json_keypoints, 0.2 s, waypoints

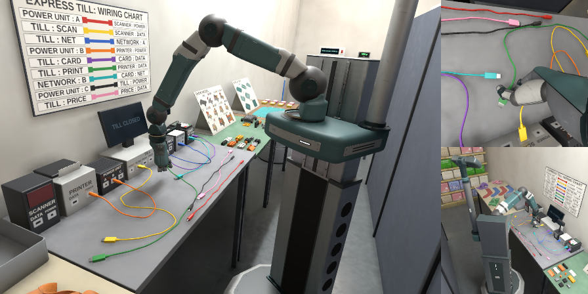R 408 -384 851, -16 -58 -80, 22 77 -60, 0, tips 52 46 115, 20 45 119, 5 37 70. Base. Camera 757 590 1343, -51 -78 -36, -85 53 5
{"arm": {"points": [427.2, -314.7, 946.9, 405.5, -392.1, 857.3, 409.9, -376.7, 845.2], "thumb": [51.5, 45.6, 115.4], "index": [20.4, 44.9, 119.5], "middle": [5.4, 36.6, 70.3]}, "base": [0.0, 0.0, 0.000]}

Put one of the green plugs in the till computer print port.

{"arm": {"points": [441.0, -313.1, 944.2, 405.6, -385.3, 854.5, 412.7, -371.0, 842.5], "thumb": [47.3, 48.2, 115.8], "index": [20.2, 42.2, 118.0], "middle": [5.2, 36.7, 70.3]}, "base": [0.1, 0.0, 0.000]}
